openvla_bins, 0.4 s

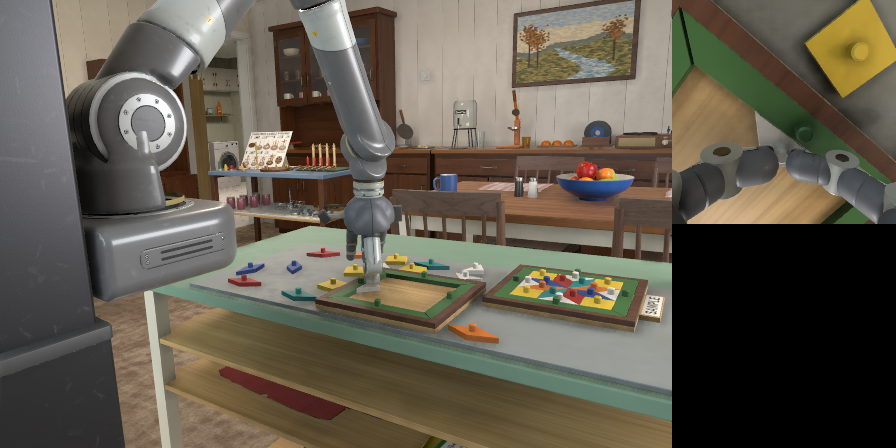R 70 113 1047, 3 97 24, -5 -24 97, 4, tips 0 -16 158, 30 126 155, 0 12 160, -30 126 156. Base. Camera 357, -4 -98 -19

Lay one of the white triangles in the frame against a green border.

128 128 128 128 128 128 15 128 122 131 128 128 128 128 137 131 128 128 128 128 128 128
